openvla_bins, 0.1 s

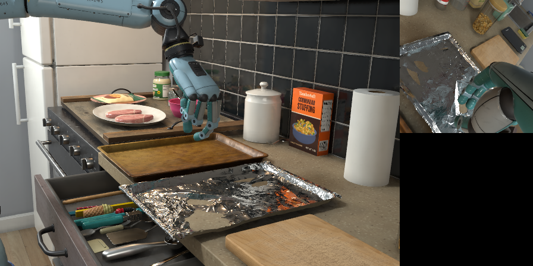R -11 -8 1013, -19 91 38, 74 38 -56, 20, tips 18 37 148, 28 74 149, 7 75 149, -12 48 79, -26 46 71. Camera 395, 3 -97 -25

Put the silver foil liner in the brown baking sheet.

147 135 120 129 135 131 44 128 128 128 128 128 128 128 128 128 128 128 128 128 128 128
